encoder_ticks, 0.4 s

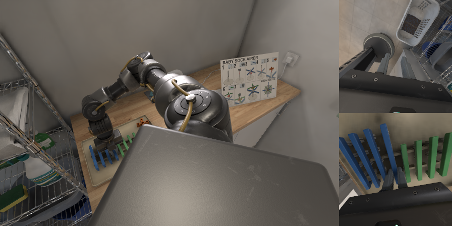R joints 70 54 -98 102 -68 -17 -3, 440 -383 947, 0 0 -100, -66 -75 0, 11. L joints 88 26 -114 128 -71 -16 69, 372 189 1024, 0 0 -100, 87 -50 0, 32. Torso joints 929. Head -74 46. Camera 73 -78 1626, 19 -67 -72, -96 -28 0
2841,2661,928,3204,1279,1859,2012,11,3048,2349,750,3504,1240,1861,2836,32,929,1206,2570

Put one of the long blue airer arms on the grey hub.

2857,2668,935,3224,1257,1866,2028,0,3048,2349,750,3504,1240,1860,2836,32,929,1207,2570
